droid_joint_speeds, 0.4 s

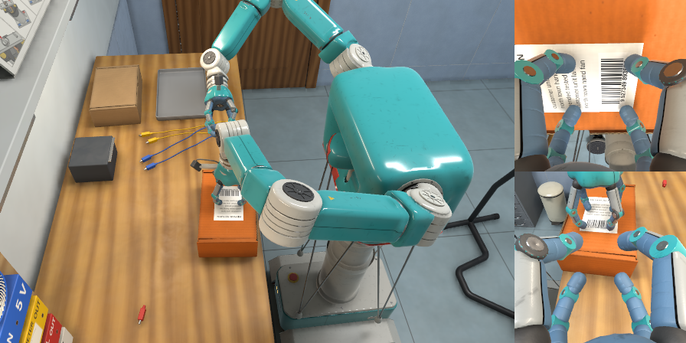R joints 121 69 -132 108 -153 -44 17, 441 -127 169, -2 92 -39, 72 -25 -65, 46, tips 0 -30 123, 30 0 123, 0 29 123, -30 0 123. L joints 110 35 -91 97 -72 74 29, 434 37 87, 4 -1 -100, 63 -77 3, 61, tips 0 37 123, 38 0 123, 0 -37 123, -38 0 123. Torso joints 377. Base. Camera 474 725 958, -11 -65 -75, -99 12 3

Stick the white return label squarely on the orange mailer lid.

[0.00, 0.00, 0.00, 0.00, 0.00, 0.00, 0.00, 0.64, 0.000, 0.000, 0.000, 0.000, 0.000, 0.000, 0.000, 0.000, 0.000, 0.000, 0.000, 0.000, 0.00, 0.23, 0.02, 0.13, 0.02, 0.05, -0.09, 0.51, 0.000, 0.000, 0.000, 0.000, 0.000, 0.000, 0.000, 0.000, 0.000, 0.000, 0.000, 0.000, 0.000, 0.000, 0.000, 0.000]
